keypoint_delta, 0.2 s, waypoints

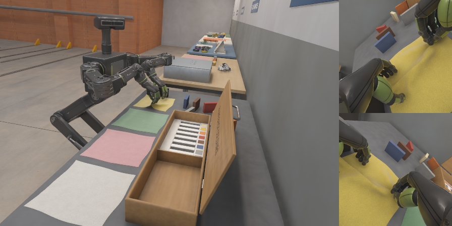R -69 513 1371, 2 100 8, 100 -2 -5, 0, tips 15 53 118, 21 56 125, 3 58 124, -12 50 120, -27 56 110. L -40 535 1523, 0 100 -8, -92 3 39, 60, tips 15 -9 124, 21 -85 126, 4 -84 125, -13 -84 122, -27 -86 109. Base. Camera 1357, 3 39 92, 100 -7 0

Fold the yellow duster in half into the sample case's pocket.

Rt505515491i498485493m501493497r500502501l500500500 L499503499505500499497500503t499500500i500500500m500500500r500500500l500501500
